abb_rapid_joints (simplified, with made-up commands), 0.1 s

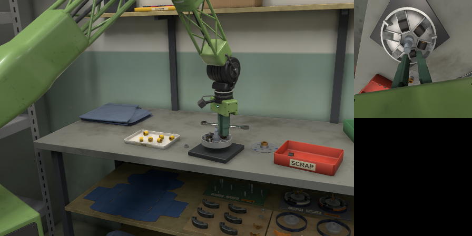R joints 1 51 94 0 35 21, 928 -11 61, 0 0 -100, 37 93 0, 19. Torso joints 725. Base. Camera -60 -734 511, 69 66 -30, 68 -73 -4
MoveAbsJ [0.7,51.1,93.8,-0.2,35.3,21.1], v10, fine, tool0;
g_MoveTo 18.8;
Set_torso [725.0];
Set_base [0.0,0.0,0.0];

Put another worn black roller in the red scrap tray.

MoveAbsJ [0.7,51.7,93.9,-0.2,34.7,21.1], v80, fine, tool0;
Set_base [0.1,0.0,0.0];
